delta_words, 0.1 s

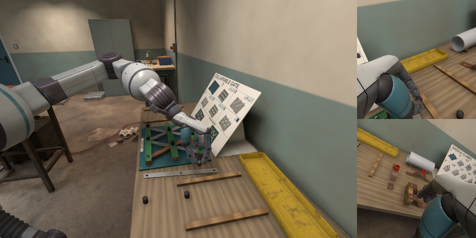R -190 252 57, 0 100 0, 99 0 -17, 119, tips 21 -14 152, 30 130 154, 6 130 155. L 60 360 430, 8 92 -38, -99 12 8, 1, tips 21 -44 153, 24 -74 155, 9 -56 80. Camera 424, -1 43 90, 100 2 0

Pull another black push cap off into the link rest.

R right 0 tipaway 0 L right 6 down 4 near 29 tipnear 15 ccw 4 tipleft 3 close 1t501491497i501508497m500501499
